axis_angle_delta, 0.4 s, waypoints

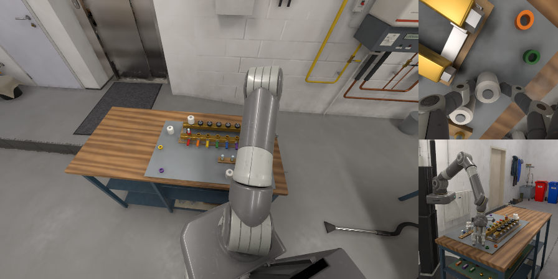R 502 -415 49, 0 -2 -100, 3 -100 2, 39, tips 0 -33 175, 30 122 159, 0 29 178, -30 122 159. Base. Head -22 51. Camera 11 127 861, 58 -24 -77, -38 -92 0

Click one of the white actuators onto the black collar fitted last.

position: 0.0 0.0 1.9; gripper: 2.1; thumb: 0.0 2.7 -0.9; index: 0.0 -1.0 0.8; middle: 0.0 -3.8 -1.6; ring: 0.0 -0.9 0.7
base: 0.0 0.0 0.0
